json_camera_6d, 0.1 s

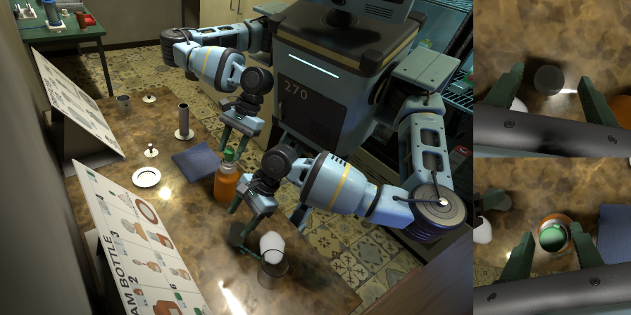R -20 -16 775, -35 87 34, -79 -47 40, 45. L 6 168 720, -45 77 45, -46 -63 62, 68. Base. Camera 1524, 11 -73 -67
{"right": {"position": [-0.020, -0.016, 0.775], "rotation": [-0.508, 0.129, -0.852, -0.785, -0.475, 0.397], "gripper": 0.045}, "left": {"position": [0.006, 0.168, 0.720], "rotation": [-0.765, -0.074, -0.640, -0.460, -0.633, 0.623], "gripper": 0.068}, "base": [0.000, 0.000, 0.000]}

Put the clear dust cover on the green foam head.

{"right": {"position": [-0.028, -0.042, 0.758], "rotation": [-0.514, 0.125, -0.848, -0.780, -0.479, 0.403], "gripper": 0.045}, "left": {"position": [0.006, 0.168, 0.719], "rotation": [-0.764, -0.073, -0.641, -0.461, -0.633, 0.622], "gripper": 0.068}, "base": [0.000, 0.000, 0.000]}
